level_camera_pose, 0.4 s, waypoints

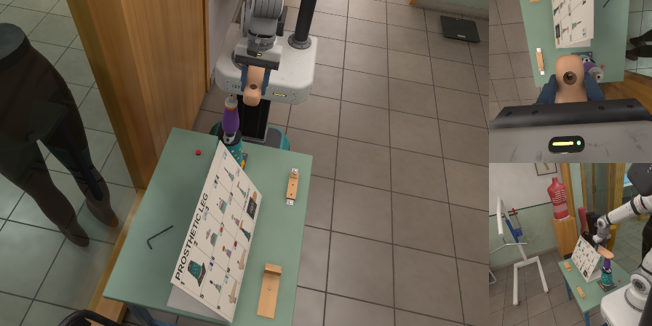R 69 695 719, -6 97 -25, -98 -1 20, 44. Base. Camera 1105, 5 82 56, 100 -6 0
R517674430494597475402499520044 B500500500

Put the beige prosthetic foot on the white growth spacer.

R509675434494597475402499520034
